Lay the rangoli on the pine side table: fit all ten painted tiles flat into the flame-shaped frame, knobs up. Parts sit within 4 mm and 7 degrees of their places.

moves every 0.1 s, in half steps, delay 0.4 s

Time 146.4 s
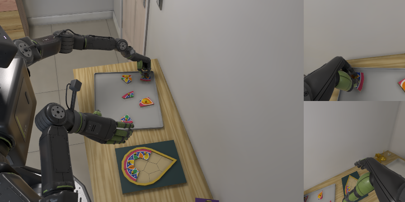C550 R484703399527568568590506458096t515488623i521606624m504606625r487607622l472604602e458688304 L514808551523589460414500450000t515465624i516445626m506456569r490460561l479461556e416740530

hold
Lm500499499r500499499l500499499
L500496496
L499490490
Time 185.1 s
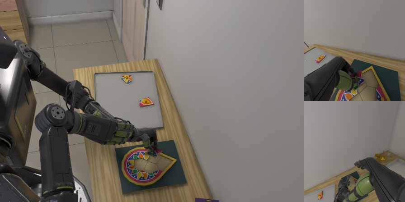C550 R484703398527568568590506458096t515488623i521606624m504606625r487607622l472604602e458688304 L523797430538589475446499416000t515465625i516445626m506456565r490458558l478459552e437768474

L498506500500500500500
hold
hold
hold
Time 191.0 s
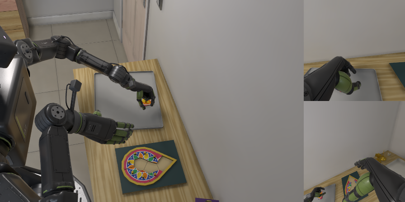C550 R484703399527568568590506458096t515488623i521606624m504606625r487607622l472604602e458688304 L515797493524588459412501452015t515474625i515433625m506456574r490460566l478461559e411745529

L494510535500512500500
L496506519500508500500
L497502506
hold
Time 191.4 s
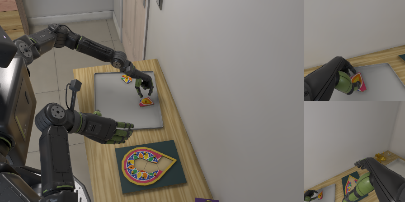C550 R484703399527568568590506458096t515488623i521606624m504606625r487607622l472604602e458688304 L513800512516588455406500467015t515474625i515433625m506456574r490460566l478461559e410735535

hold
hold
hold
hold
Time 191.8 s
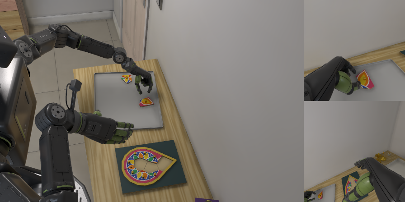C550 R484703399527568568590506458096t515488623i521606624m504606625r487607622l472604602e458688304 L512802517513588454404500473015t515474625i515433625m506456574r490460566l478461559e410736534

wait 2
L500496496
hold
L498498496
hold
L498498498
L500498496t500496500i500504500
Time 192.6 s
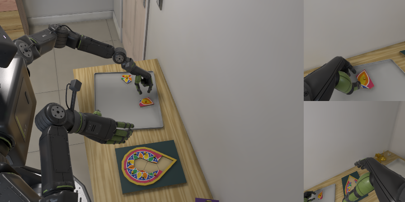C550 R484703399527568568590506458096t515488623i521606624m504606625r487607622l472604602e458688304 L512802517513588454404500473015t515474625i515433625m506456574r490460566l478461559e410736534

L503506486
L503514476t500497500i500501500l501500500
L505522469t500493499i500505499m500500498r500499498l501500499
L505526471t500498499i500502499m500500499r500500499l501500500
L504524479t500494499i500506499m500500498r500500498l500500499
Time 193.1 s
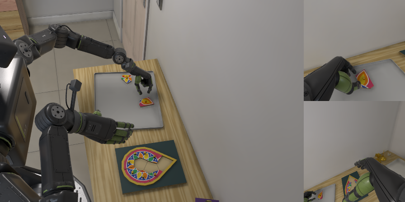C550 R484703399527568568590506458096t515488623i521606624m504606625r487607622l472604602e458688304 L512803516513588455404500472012t515473625i515434625m506456574r490460566l478461559e410736534

L503516486t500497501i500502501m500500501r500500501l500500501
Lt500498501i500501501
Lt500498501i500502501
Lt500495500i501504500
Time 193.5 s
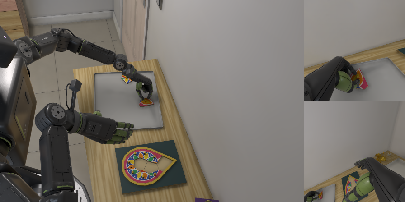C550 R484703399527568568590506458096t515488623i521606624m504606625r487607622l472604602e458688304 L513808511513588454404500473005t515467624i516438624m507456573r490460565l479461559e412739532

Lt500495500i501505500
Lt500498499i500502499
Lt500495498i500506498m500500499r500500499l500500499
Lt500492497i501508497m500500497r500500497l500500497
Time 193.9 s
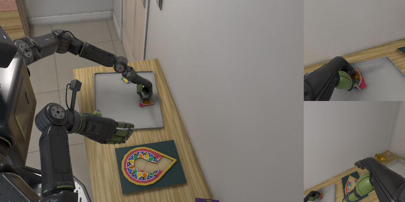C550 R484703399527568568590506458096t515488623i521606624m504606625r487607622l472604602e458688304 L514810510513588454404500473001t515465625i516440626m507456574r490460566l479461559e413740531

Li501507498l501500497
L498492498m500500497r500500497e502492504
L498488498t501492498i501507498m500500497r500500497l501499498
L500484498m500500497l500500498
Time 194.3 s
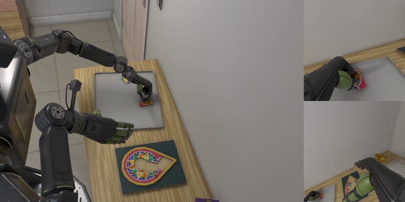C550 R484703399527568568590506458096t515488623i521606624m504606625r487607622l472604602e458688304 L514810510513588454404500473000t515463625i516442625m507456574r490460566l479461559e413740531

L498480498
L498474500m500500497r500500497l500500498
L498474500
L500482498
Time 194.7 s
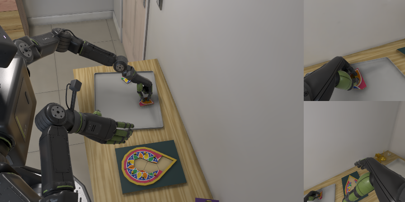C550 R484703399527568568590506458096t515488623i521606624m504606625r487607622l472604602e458688304 L514809509513588454404500472000t515463624i516442626m507456570r490460562l479460556e413739532

Lm500500497r500499499l500499499
hold
hold
L499490490500498500500r499499499l500499499
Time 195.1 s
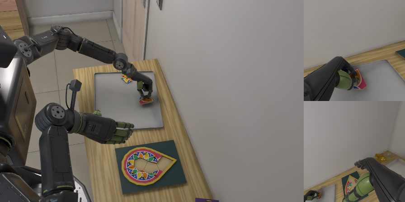C550 R484703399527568568590506458096t515488623i521606624m504606625r487607622l472604602e458688304 L514804510513588455404500473000t515462625i516442626m507456567r490460559l479460553e412737533

L502484480500496500500
L506478463500492500500
L510472443500486500500
L516468418500484500500
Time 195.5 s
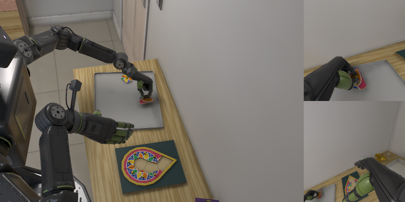C550 R484703399527568568590506458096t515488623i521606624m504606625r487607622l472604602e458688304 L514804510513588454404500473000t515462625i516442626m507456564r490459558l478459553e412737533

L520470401500482500500
L525476393500482500500
L525480391500482498500
L525488389500480498500e548550441
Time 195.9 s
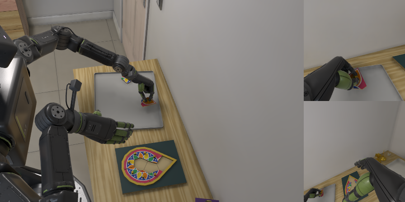C550 R484703399527568568590506458096t515488623i521606624m504606625r487607622l472604602e458688304 L515800502516588455406500467000t515462625i516442626m507456564r490458558l478458552e413737533

L525494389500480500500
L525496389500482500500
L523498389500482500500
L523500391500482500500
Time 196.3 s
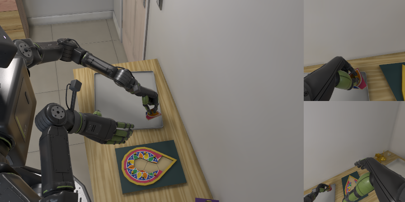C550 R484703399527568568590506458096t515488623i521606624m504606625r487607622l472604602e458688304 L521795477522588458412500453000t515462625i516442626m507456564r490458558l478458552e419747524

L523500391500482500500e554524402
L521504395502484500500e550514402
L520510403502484500500e540510403
L516518418500484498500e529508413
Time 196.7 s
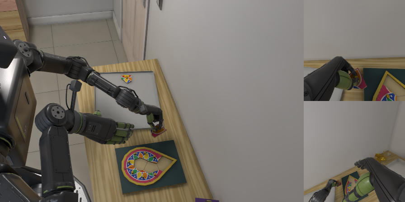C550 R484703399527568568590506458096t515488623i521606624m504606625r487607622l472604602e458688304 L527794453528588461419500441000t515462625i516442626m507456564r490458558l478458552e431757507

L511524436500488498500
L508526457500492500500
L505524473500494500500
L501520488
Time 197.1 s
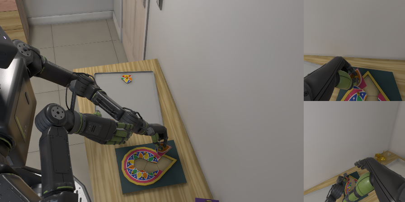C550 R484703398527568568590506458096t515488623i521606624m504606625r487607622l472604602e458688304 L532796431533588466427500431000t515462625i516442626m507456564r490458558l478458552e441761486

L498514496
L498506502
L498500502
hold
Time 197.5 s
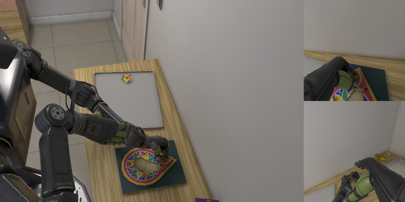C550 R484703398527568568590506458096t515488623i521606624m504606625r487607622l472604602e458688304 L534802422535588468432500427000t515462625i516442626m507456564r490458558l478458552e444762473

hold
hold
hold
L498498504
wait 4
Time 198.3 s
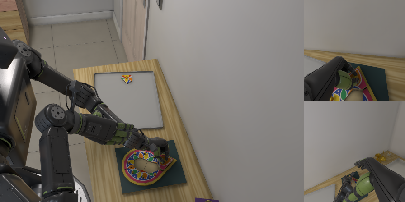C550 R484703398527568568590506458096t515488623i521606624m504606625r487607622l472604602e458688304 L534804422535588468432500427000t515462625i516442626m507456564r490458558l478458552e444762472

hold
Lt502493498r500499500
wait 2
L496500500498500496500
L496502500495500494500
L496506500
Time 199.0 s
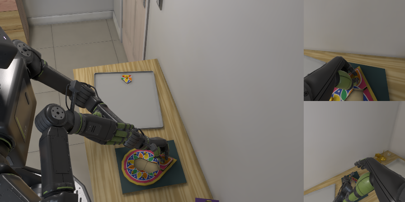C550 R484703398527568568590506458096t515488623i521606624m504606625r487607622l472604602e458688304 L534804422535588468432500427000t515462625i516442626m507456564r490458558l478458552e444762473

L498508502
L498508500
L498506500
L498504502
